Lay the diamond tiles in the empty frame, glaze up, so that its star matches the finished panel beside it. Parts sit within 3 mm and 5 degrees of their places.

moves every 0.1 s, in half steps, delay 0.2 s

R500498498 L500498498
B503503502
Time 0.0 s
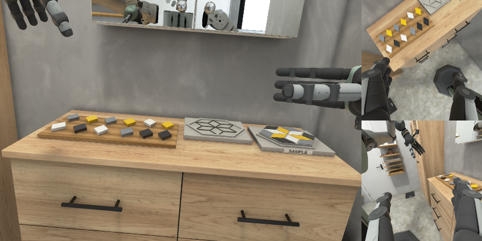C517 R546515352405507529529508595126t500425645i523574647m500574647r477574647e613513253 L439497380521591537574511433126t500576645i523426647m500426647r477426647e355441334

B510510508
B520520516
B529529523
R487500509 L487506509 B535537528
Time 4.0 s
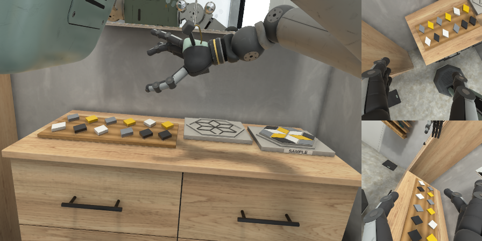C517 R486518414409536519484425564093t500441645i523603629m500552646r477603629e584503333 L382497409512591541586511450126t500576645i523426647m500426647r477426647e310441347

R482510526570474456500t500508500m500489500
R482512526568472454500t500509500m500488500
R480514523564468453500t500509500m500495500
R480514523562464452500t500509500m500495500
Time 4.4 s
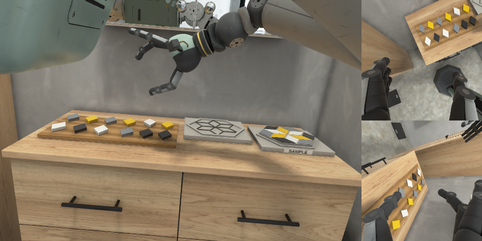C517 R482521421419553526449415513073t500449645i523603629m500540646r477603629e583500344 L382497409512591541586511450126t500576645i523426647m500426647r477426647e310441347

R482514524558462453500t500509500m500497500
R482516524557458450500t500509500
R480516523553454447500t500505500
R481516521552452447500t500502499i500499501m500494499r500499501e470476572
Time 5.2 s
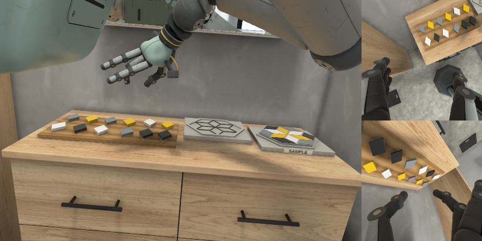C517 R474530432450579536438497422054t500461645i523603629m500532646r477603629e572491373 L381497409512591541586511450126t500576645i523426647m500426647r477426647e309441347

R484522520531444445500t500501500m500499500e455426572
R484524520527442444500t500501500i500501499m500502500r500501499e445428571
R484524518523440444500e436422566
R485524516519440443500e427416564
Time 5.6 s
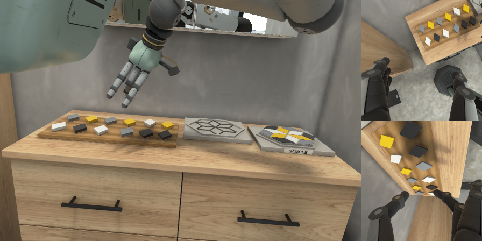C517 R471535438469587539484535408052t500463645i523601630m500532646r477601630e563475389 L381497409512591540586511450126t500576645i523426647m500426647r477426647e309441347

R485526516515438442500i500502498r500502498e413422560
R487528517511438443500e408426550
R487528515506442445500e402432542
R487528515503450449500e391444536
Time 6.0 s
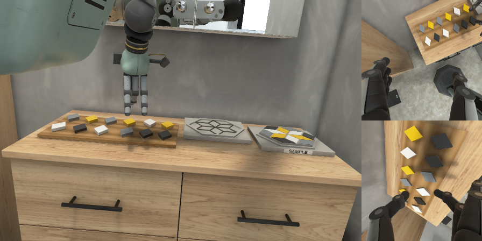C517 R468542442489591539544540419052t500464645i523601631m500534646r477601631e545458401 L381497409512591540586511450126t500576645i523426647m500426647r477426647e310442347

R488530513499460454500e389454527
R490530514498472460500e389474521
R492532514496490465500e391492515
R493532510498504472500e391500509
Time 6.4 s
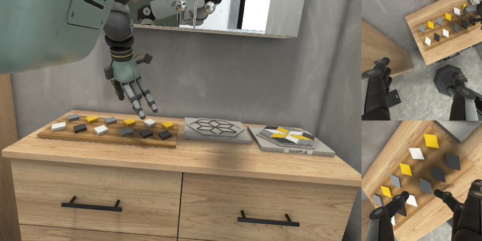C517 R465548446510592539577518439052t500464645i523601631m500534646r477601631e522448407 L381497409512591541586511450126t500576645i523426647m500426647r477426647e309441347

R491530508501510477500e401512504
R494526507499510481500
R497524503499508483500
R499518502500506487500e445518496
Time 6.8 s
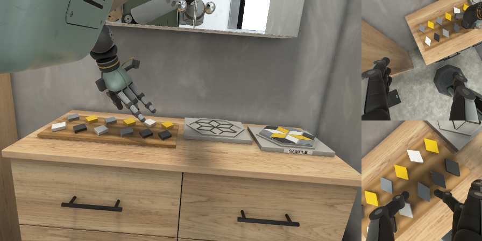C517 R463555449529589536576502435052t500464645i523601631m500534646r477601631e501450409 L381497409512591540586511450126t500576645i523426647m500426647r477426647e310441347

R500508500e466502496
R501500498501500498500e486500498
hold
hold
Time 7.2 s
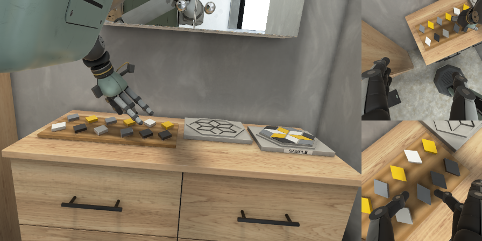C517 R463558449535587535575497434052t500464645i523601631m500534646r477601631e494451408 L381497409512591541586511450126t500576645i523426647m500426647r477426647e310441347

hold
hold
hold
R503498497
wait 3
R504516495502502501500
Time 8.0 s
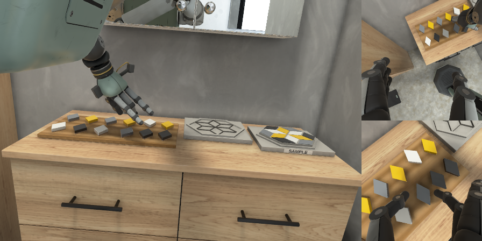C517 R463558449535587535575497434052t500464645i523601631m500534646r477601631e494451408 L381497409512591541586510450126t500576645i523426647m500426647r477426647e310441347

R505536491502504501500
R505544491499504502500
R504542495499504502500
R504536495
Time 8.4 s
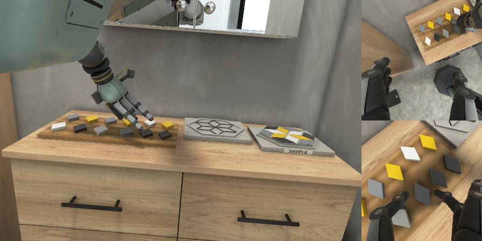C517 R463564448535587535573497432052t500464645i523601631m500534646r477601631e493456408 L381497409512591541586510450126t500576645i523426647m500426647r477426647e310441347

R502528494t500502500i500502498m500499500r500502498
R501518496m500498500
R501512498t500505499i500501499m500493499r500501499
R501506498t500503500i500502498m500498501r500502498
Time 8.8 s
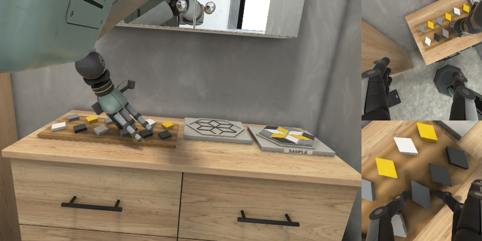C517 R464571447536587534573497431051t500465645i523600631m500533646r477600631e492461408 L381497409512591540586511450126t500576645i523426647m500426647r477426647e310441347

Rt500503500m500496500
R503504497t500501500i500504497m500502500r500504497
Rt500501500i500503497m500499500r500503497
Rt500505500m500496500
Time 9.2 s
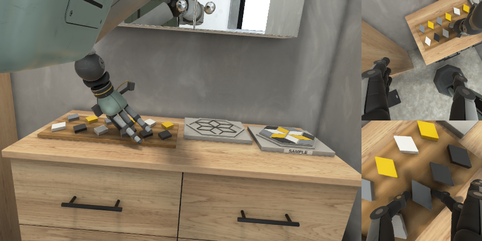C517 R463571448535587535573499431045t500467645i523600631m500529646r477600631e492461408 L381497409512591541586511450126t500576645i523426647m500426647r477426647e310441347

Rt500508500m500492500
Rt500511500m500489500
Rt500512500m500495500
Rt500501500m500499500
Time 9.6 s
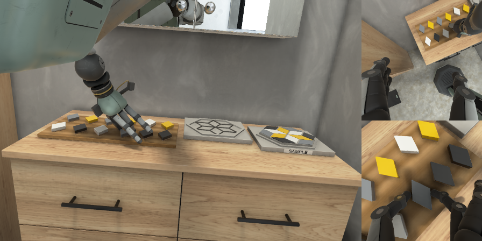C517 R463571448535587536573499431037t500469645i523603629m500524647r477602629e492461408 L381497409512591541586510450126t500576645i523426647m500426647r477426647e310441347

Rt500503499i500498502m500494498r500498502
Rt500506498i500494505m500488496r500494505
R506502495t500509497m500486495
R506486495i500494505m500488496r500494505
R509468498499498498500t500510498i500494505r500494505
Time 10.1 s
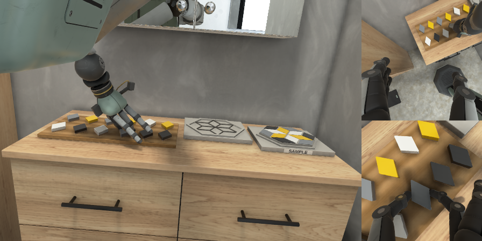C517 R463571448535587536573499431035t500469645i523600632m500523646r477600632e492461408 L381497409512591541586511450126t500576645i523426647m500426647r477426647e310441347

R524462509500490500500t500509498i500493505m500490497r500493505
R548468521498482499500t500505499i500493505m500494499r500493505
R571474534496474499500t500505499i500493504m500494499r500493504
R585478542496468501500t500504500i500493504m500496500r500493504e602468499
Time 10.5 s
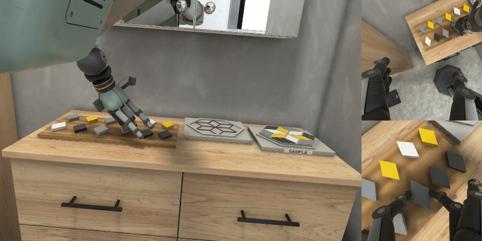C517 R467565449534587537576498435024t500474644i523592637m500517644r477592637e499455409 L381497409512591540586510450126t500576645i523426647m500426647r477426647e310441347

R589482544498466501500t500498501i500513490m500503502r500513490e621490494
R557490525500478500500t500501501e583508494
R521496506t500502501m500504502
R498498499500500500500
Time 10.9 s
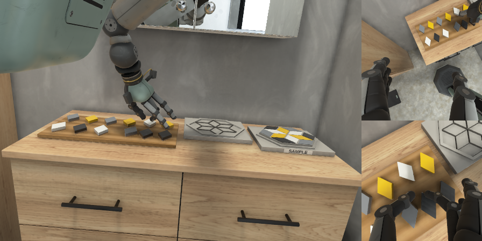C517 R484561459525588541589496454021t500477644i523593637m500515645r477593637e521452408 L382497409512591541586511450126t500576645i523426647m500426647r477426647e309441347

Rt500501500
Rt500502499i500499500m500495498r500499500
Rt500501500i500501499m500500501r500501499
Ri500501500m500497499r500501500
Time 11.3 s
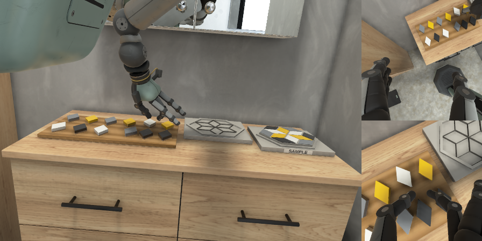C517 R484561459525588541589496455022t500478645i523602630m500518647r477602630e521452408 L381497409512591541586510450126t500576645i523426647m500426647r477426647e309441346

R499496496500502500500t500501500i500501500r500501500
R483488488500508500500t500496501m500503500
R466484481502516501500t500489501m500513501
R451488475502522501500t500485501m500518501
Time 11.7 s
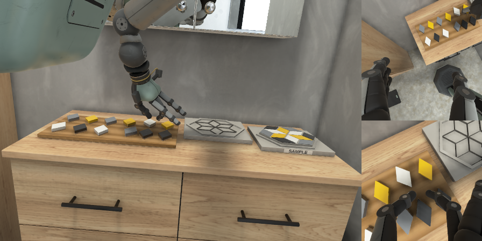C517 R484561458525588541589496454018t500479644i523603629m500515646r477603629e519452408 L382497409512591540586511450126t500576645i523426647m500426647r477426647e309441346

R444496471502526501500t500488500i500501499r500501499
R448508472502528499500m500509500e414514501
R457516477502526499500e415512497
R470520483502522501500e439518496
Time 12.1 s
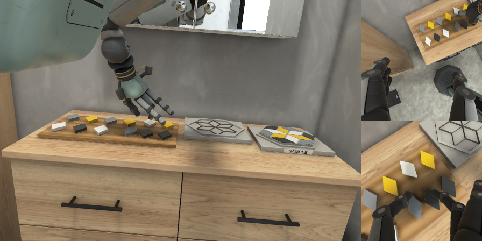C517 R473559453531587537579497439047t500467645i523602629m500531647r477602630e504454409 L381497409512591541586511450126t500576645i523426647m500426647r477426647e309441346

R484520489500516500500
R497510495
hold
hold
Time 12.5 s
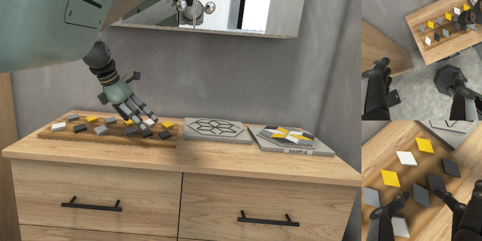C517 R467564450537587533569497428051t500465645i523603629m500534647r477603629e495457409 L381497409512591541586511450126t500576645i523426647m500426647r477426647e310441347

R501498496502500501500
hold
hold
R499514498
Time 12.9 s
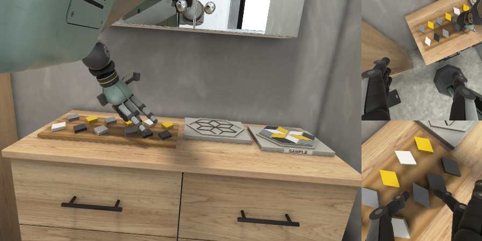C517 R467564450537587533569498428051t500465645i523603629m500534647r477603629e495457409 L381497409512591541586511450126t500576645i523426647m500426647r477426647e310441347

R497528497
R497530497
R499526498t500502500m500498500
R503520497i500499501m500496500r500499501
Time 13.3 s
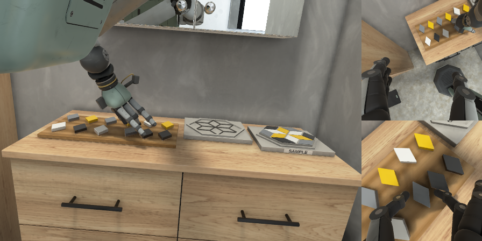C517 R466568450537587533569498428051t500465645i523603629m500534647r477603629e494461408 L381497409512591540586510450126t500576645i523426647m500426647r477426647e310441347

R502512499t500506499i500496503m500491498r500496503
Rt500501500i500499500m500499500r500499500
R503504497498500501500t500501500i500501499m500501500r500501499
hold
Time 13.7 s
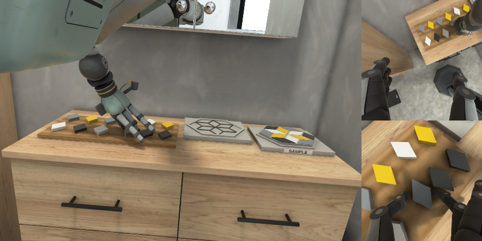C517 R466571450537586534569498428044t500467645i523601631m500529646r477601631e493463408 L381497409512591541586511450126t500576645i523426647m500426647r477426647e310441347

hold
Rt500501500m500498500
Rt500505500m500495500
Rt500508500m500491500
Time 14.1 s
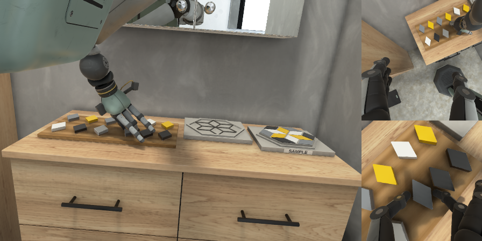C517 R466571450536587533569499428046t500467645i523603629m500531646r477603629e494463408 L381497409512591541586511450126t500576645i523426647m500426647r477426647e310441347

Rt500511500m500489500
R506504495t500512500m500495500
Rt500501500m500498500
Rt500503499i500497502m500493498r500497502
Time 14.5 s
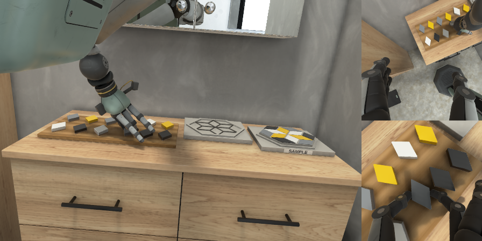C517 R466571450536587534569499428036t500471645i523603629m500525647r477603629e494462408 L381497409512591541586510450126t500576645i523426647m500426647r477426647e310441347

Rt500506498i500494505m500487496r500494505
R506502495t500508497i500494505m500486495r500494505
R504488495t500510498i500494505m500486496r500494505
R507470498499498498500i500494505m500488496r500494505
R526462510499490498500t500508499i500493505m500492498r500493505
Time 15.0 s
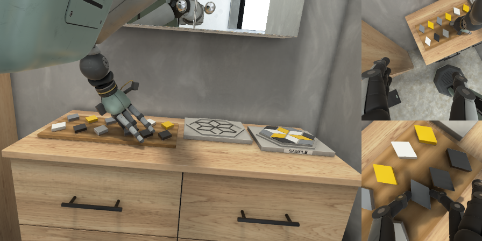C517 R466571450536587533569498428035t500470645i523598633m500523646r477598633e494462409 L381497409512591541586511450126t500576645i523426647m500426647r477426647e310441347

R548468521498482499500t500505499i500493504m500495499r500493504
R570474531498474501500t500506499i500493504m500493498r500494504
R584478540496466501500t500504499i500494504m500493498r500494504
R587482543496462501500t500505499i500497502r500497502e611484494
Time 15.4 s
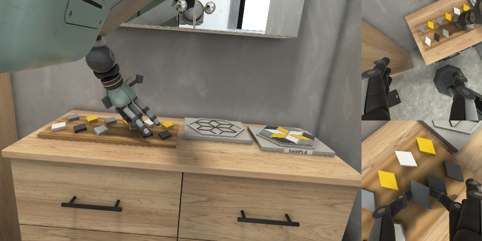C517 R473564453534587536576497435035t500471645i523590639m500524647r477590639e505454409 L381497409512591541586510450126t500576645i523426647m500426647r477426647e310441347

R587484543498462501500t500506499m500491498r500497502e623508487
R590488542498464499500t500507498i500497501m500490497r500498501e618508477
R590490542498464499500t500508498i500495502m500488496r500496502e609512470
R589490544498462499500i500495503m500487496e600508465
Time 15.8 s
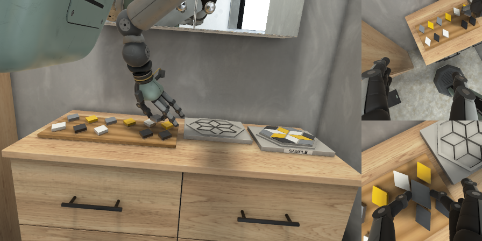C517 R492561464523588541591495459035t500471645i523585641m500524647r477586641e531453406 L381497409512591540586510450126t500576645i523426647m500426647r477426647e309442346

R591494544498462499500t500509498i500496502m500486496r500496502e588512464
R591494544499462498500i500497502r500496502e573512466
R591496544499462498500i500497501r500496502e560512468
R589496545498462499500e548516473
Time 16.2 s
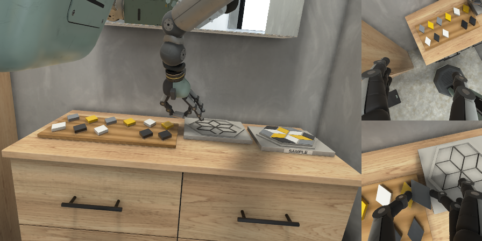C517 R511560474512589544599494486035t500471645i523580644m500523647r477582643e551455398 L381497409512591541586510450126t500576645i523426647m500426647r477426647e309441346

R589500545498462499500e537516475
R589500545499462498500e518514489
R588504541499464496500t500508498m500488496r500499500
R582504541499464498500t500509498m500487496
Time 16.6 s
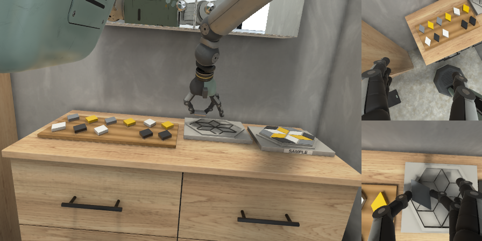C517 R531560484500590544599493514035t500471645i523578645m500523647r477579645e559457393 L381497409512591541586511450126t500576645i523426647m500426647r477426647e309441346

R575508537499464498500t500508498m500488496
R558508530501470498500t500509498m500487496
R542508519501478498500t500508498m500488496
R520510508501488498500t500505499i500501500m500492498r500501500
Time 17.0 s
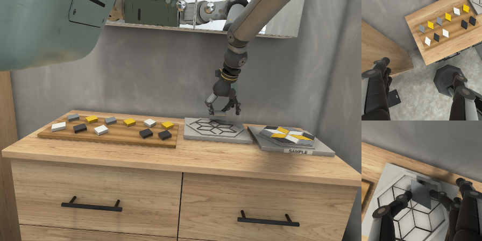C517 R548562493490591541591491540035t500471645i523578645m500523647r477578645e556461395 L382497409512591540586511450126t500576645i523426647m500426647r477426647e309441346

R506512502t500504499i500505498m500494498r500505498
R499508496i500507497r500507497
Ri500507497r500507496
Ri500505497r500505497
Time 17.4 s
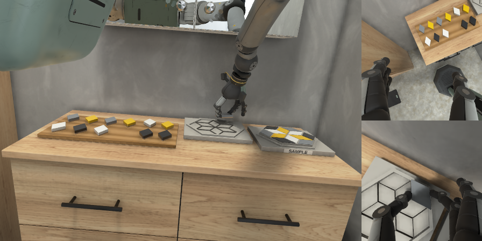C517 R552565495488591540588491547035t500471645i523580644m500524647r477580644e554463397 L381497409512591541586511450126t500576645i523426647m500426647r477426647e309441346

R501498498
Ri500502498r500503499
R499498498
R498498493
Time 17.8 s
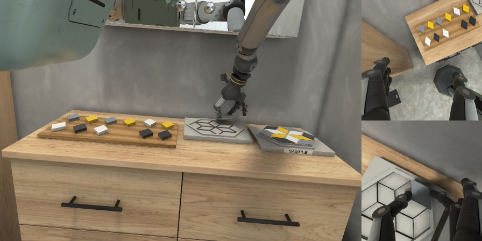C517 R552565495488591541588491547036t500471645i523586641m500524646r477586641e554463397 L382497409512591541586511450126t500576645i523426647m500426647r477426647e309441346

R498500491502500501500r500501499
R500500492i500501500r500502498
R502502494502502501500
R501508496r500499500
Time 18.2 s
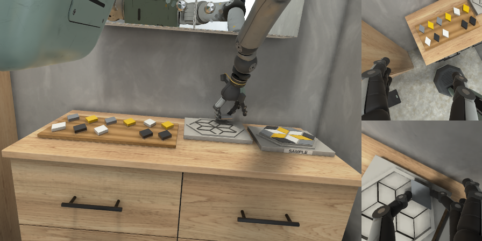C517 R552565495488590541588490547036t500471645i523587640m500524646r477588640e555463396 L381497409512591540586511450126t500576645i523426647m500426647r477426647e309441346

R502514494
R501514496
R499512498
R494504500
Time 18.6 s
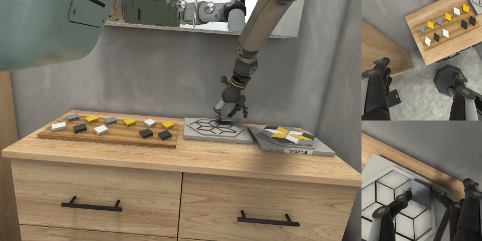C517 R552568494488590542588490546036t500471645i523588640m500524646r477588640e555465396 L382497409512591540586511450126t500576645i523426647m500426647r477426647e309441346

R493498502
hold
hold
R498498499t500503499m500495499
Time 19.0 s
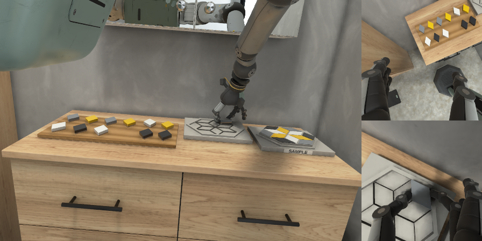C517 R551569495488590542588490546035t500471645i523588640m500524646r477588640e554466396 L382497409512591540586511450126t500576645i523426647m500426647r477426647e309441346

Rt500501500m500498500
Rt500499500m500501500
hold
Rt500499500m500501500
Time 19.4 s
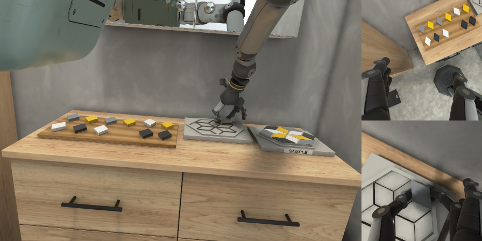C517 R551569495488590542588490546036t500471645i523588640m500525647r477588640e554466397 L382497409512591541586511450126t500576645i523426647m500426647r477426647e309441346

Rt500498500
Rt500496500i500503498m500504500r500503498
Rt500497500i500508494r500509495
R501498496t500499500i500509494m500504500r500509494
